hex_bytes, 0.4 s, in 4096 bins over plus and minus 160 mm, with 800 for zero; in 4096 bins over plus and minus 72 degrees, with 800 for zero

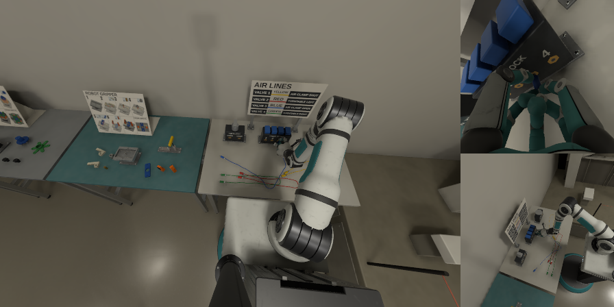R 342 883 605, -6 55 83, -17 82 -55, 27, tips 0 -23 145, 9 8 142, -10 -14 110, 13 -19 86, -12 7 142. Base. Camera 940, 0 86 51, 100 0 0

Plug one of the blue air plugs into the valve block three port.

80A7D9813800800800D1B800800800800800800800800800800800800800800800800800800
